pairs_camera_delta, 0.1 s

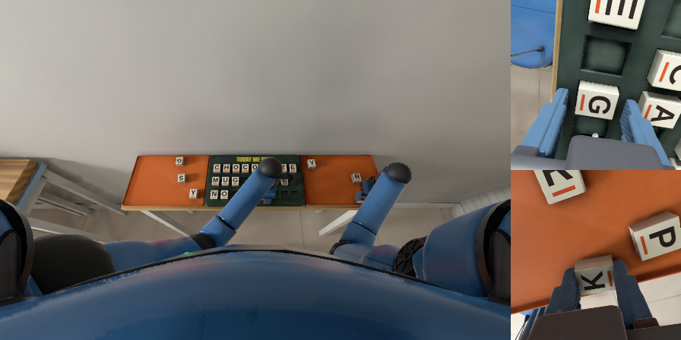R 454 118 835, 0 47 88, 99 10 -5, 37. L 49 102 836, 0 47 88, 0 -88 47, 57. Base. Head 0 62. Camera 821, 0 -47 -88

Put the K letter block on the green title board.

R: position x=+0 y=-1 z=-1 grip=-10 | L: position x=+0 y=+0 z=-1 | base forward=+0 left=+0 turn_left=+0.0
